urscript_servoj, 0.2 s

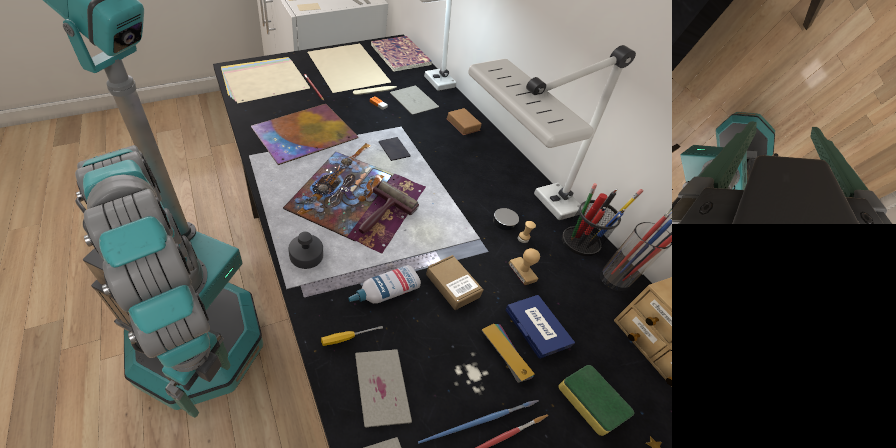R joints 34 6 0 15 0 34 -34, 454 -270 771, 0 0 -100, 0 -100 0, 80. Torso joints 209. Camera 772 -427 1513, -29 60 -75, 90 44 1
servoj([0.5859, 0.1059, 0.0027, 0.2556, -0.0058, 0.6005, -0.5895])
rq_move(0)
set_torso([0.209])

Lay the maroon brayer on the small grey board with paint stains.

servoj([0.5860, 0.1050, 0.0035, 0.2544, -0.0061, 0.6014, -0.5902])
